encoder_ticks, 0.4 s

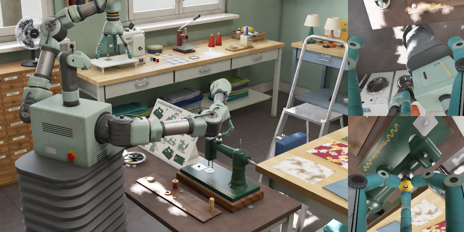R joints 84 47 -68 69 -149 132 162, 580 -406 270, 0 0 -100, 98 -18 0, 20, tips 0 -18 132, 16 9 132, -16 9 132. L joints 152 7 -107 64 -88 144 -89, 374 26 664, 0 0 -100, 0 -100 0, 142, tips 0 82 147, 71 -41 147, -71 -41 147. Torso joints 417. Base. Camera -1290 -1135 1150, 83 43 -36, 46 -89 0
3006,2583,1271,2828,354,3546,3888,20,0,-18,132,16,9,132,-16,9,132,3772,2130,831,2773,1041,3684,1041,142,0,82,147,71,-41,147,-71,-41,147,417,0,0,2048

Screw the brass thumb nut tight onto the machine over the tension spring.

3036,2587,1213,2822,410,3508,3622,29,0,-23,132,19,11,132,-19,11,133,3772,2130,831,2772,1041,3684,1040,142,0,82,147,71,-41,147,-71,-41,147,417,0,0,2048
